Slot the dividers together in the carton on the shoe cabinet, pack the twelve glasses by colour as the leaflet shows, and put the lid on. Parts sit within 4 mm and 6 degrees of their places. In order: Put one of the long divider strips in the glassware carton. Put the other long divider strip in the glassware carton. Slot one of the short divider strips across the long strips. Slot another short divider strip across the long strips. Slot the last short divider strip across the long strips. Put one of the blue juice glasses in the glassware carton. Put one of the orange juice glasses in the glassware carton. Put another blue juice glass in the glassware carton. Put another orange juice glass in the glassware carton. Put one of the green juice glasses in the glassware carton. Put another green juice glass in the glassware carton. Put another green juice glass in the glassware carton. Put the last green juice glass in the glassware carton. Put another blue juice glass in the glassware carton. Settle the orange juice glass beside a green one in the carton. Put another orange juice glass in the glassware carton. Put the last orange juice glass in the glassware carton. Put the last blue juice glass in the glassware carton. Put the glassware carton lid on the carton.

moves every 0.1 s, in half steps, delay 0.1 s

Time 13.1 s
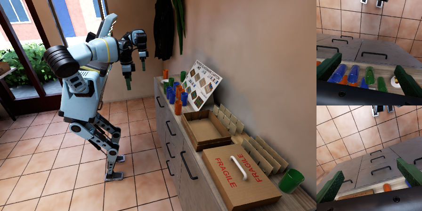C534 R455603457499600500489500599110e406547398 L471608540500600500489500599110e440565609

hold
R500492500e494490502 L500492500e510516500
R497474500500500497500e486470505 L497472500500500497500e523532498
R497458500e482450506 L497456500e525528494
R497452500e484440509 L498450501e516514488
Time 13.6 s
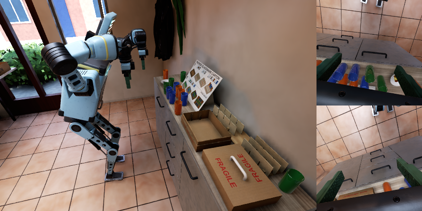C534 R455598457501600500489500599110e404541399 L471602540502600500489500599110e443569609

R500460500e490442510 L500462500e509508486
R503476500e497456510 L503480500e508514487
R506496501500500503500e506478505 L506500501500500503500e509526488
R504506499 Le510526493
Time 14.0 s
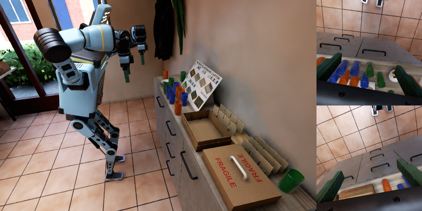C534 R455592457500600500489500599110e403532401 L471597540501600500489500599110e445572606

hold
L497498500
L497496500
hold
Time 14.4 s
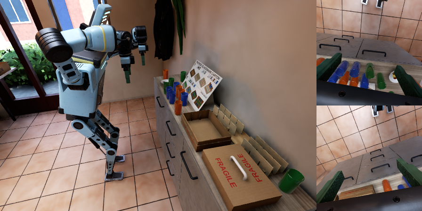C534 R455592457499600500489500599110e403533401 L471597540501600500489500599110e446574606

hold
R502498496500502500500
R500496490502502499500
R501494484503504498500e486504491
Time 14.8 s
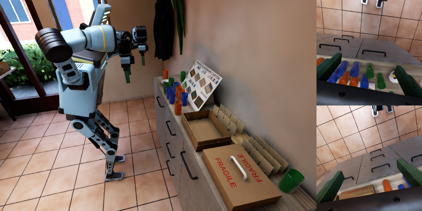C534 R455592456500600500490500599110e403533400 L471597540500600500489500599110e446574606

R501494482503506498500e482504489
R503492478505506496500e481508484
R502490473505508496500e477512480
R500490467506510495500e473514478
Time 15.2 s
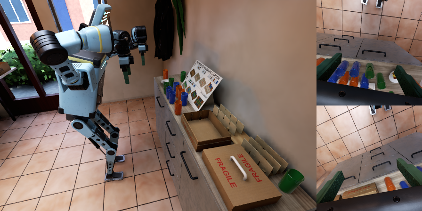C534 R456590451502600504494496600110e399535397 L471597540501600500489500599110e446574606

R501492464508510497500e471520474
R501492462509510496500e471522474
R502494459509510496500e470526470
R500492457511510494500e469530468
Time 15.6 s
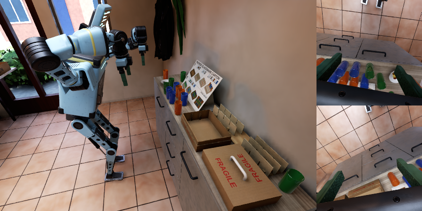C534 R456589443506599510502489599110e392540391 L471597540501600500489500599110e446573606

R498496457512510496500e469536468
R496500458513510498500e472542469
R497504460515510496500e472544469
R498506461518508497500e474548469
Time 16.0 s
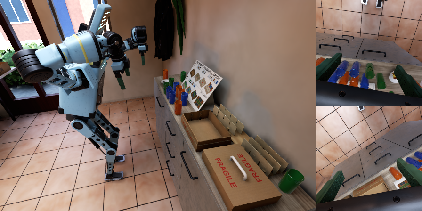C534 R456589434510597520509479597110e386549384 L471597540500600500489500599110e446574606

R498510464518506497500e477552470
R499514468516504498500
R500518473517502500500
R502522479517500500500
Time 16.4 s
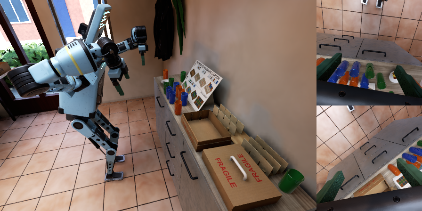C534 R455592428512593533511465593110e382561377 L471597540501600500489500599110e446574606

R505524486519498498500e503564478
R508524494517496500500e514568479
R511526502517494500500e522566483
R514526509516490501500e530564487
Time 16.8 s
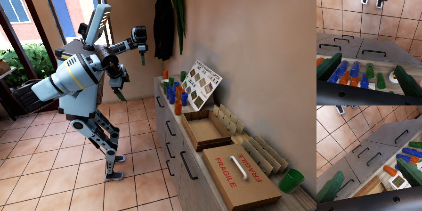C534 R457597426511588546508453588110e384576373 L471597540500600500489500599110e446574606

R516524518514488499500e537558492
R519524526513486500500e542552496
R518520531510484500500e549544498
R520518537507480500500
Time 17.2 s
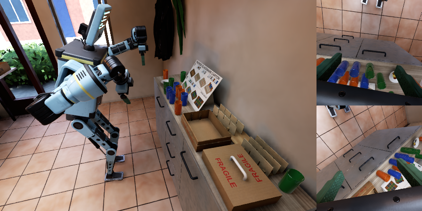C534 R461602431506583556499444583110e393587372 L471597540501600500489500599110e446574606

R521514544504480499500
R520514547503480500500e561524512
R522510546500480500500e560512513
R522506546497482500500e562502519
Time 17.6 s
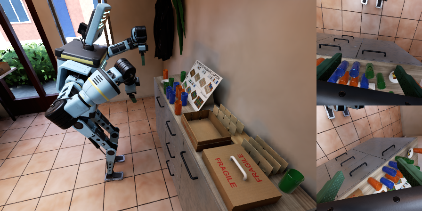C534 R465604441497582558486443581110e406592374 L471597540501600500489500599110e445573606

R522510546494486502500e564496522
R524504542490490503500e557486522
R522510536488494504500e548480521
R521508534487496502500e544476522
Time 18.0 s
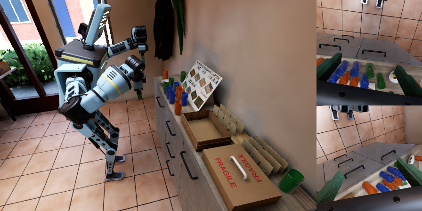C534 R470606450491586551480448583110e418590379 L471597540501600500489500599110e446574606

R520506530484498502500e544470525
R519504526483498500500e538468524
R518504521482500499500e532466523
R518500517480502500500e527458522
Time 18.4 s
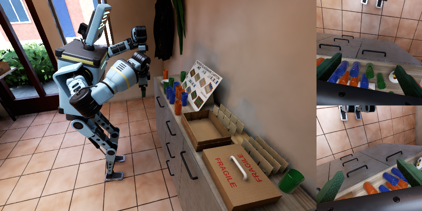C534 R474607456490591539479459589110e427583384 L471597540501600500489500599110e446574606

R518500511479502498500e525460524
R519498508480502497500e522462523
R516496505480502497500e516458521
R514496499480504497500e511458522 Le500500500
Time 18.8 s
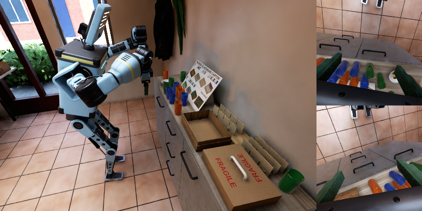C534 R478607457491596525481474595110e432575389 L471597540500600500489500599110e446573606

R513492498482504496500e505462516
R512494496482506496500e507464520
R512490493484506495500e501466514
R511492492486504495500e502468516
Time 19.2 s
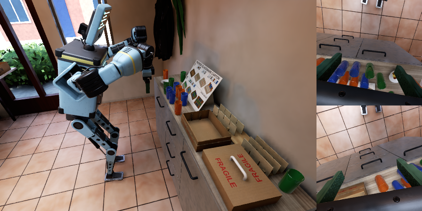C534 R481605456496599512484487598110e433566393 L471597540501600500489500599110e446573606

R510492490486504495500e500472513
R508492491488506497500e497476510
R507494492490504497500e497478510
R505494494492502496500e498484507
